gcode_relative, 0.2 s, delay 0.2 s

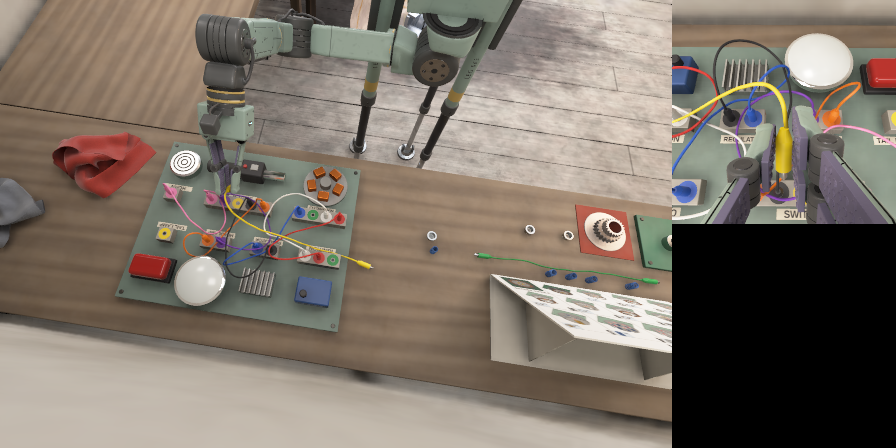R 655 -413 188, 67 -1 -74, -3 -100 -1, 11. Base. Camera 932 -192 772, -35 -1 -94, -12 99 4

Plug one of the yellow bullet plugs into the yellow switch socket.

G91 G1 X1.3 Y-3.1 Z-37.9 A0.0 B-0.1 C0.1 S8.7
